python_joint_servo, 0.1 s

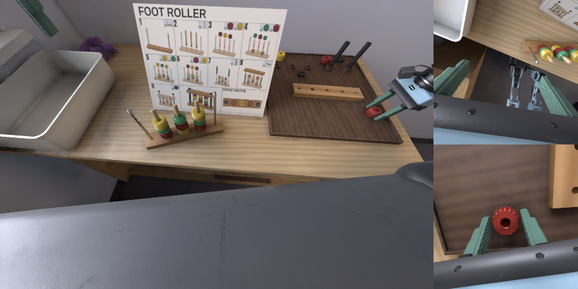R joints 109 74 -83 61 -78 85 -101, 493 -616 788, 2 22 -98, 100 -6 1, 46. L joints 150 47 -89 89 -67 115 -133, 498 295 1085, -9 0 -100, 0 -100 0, 110. Torso joints 322. Base. Head -6 63. Camera 204 -6 1202, 45 -4 -89, -10 -100 0
right.servo_j([1.902, 1.285, -1.447, 1.060, -1.359, 1.477, -1.766])
right.gripper.move(0.046)
left.servo_j([2.626, 0.823, -1.554, 1.545, -1.166, 2.006, -2.324])
left.gripper.move(0.110)
torso.move(0.322)
base.move(0.000, 0.000, 0.000)
head.move(-0.097, 1.098)

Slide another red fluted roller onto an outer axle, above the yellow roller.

right.servo_j([1.901, 1.285, -1.447, 1.061, -1.359, 1.475, -1.765])
right.gripper.move(0.033)
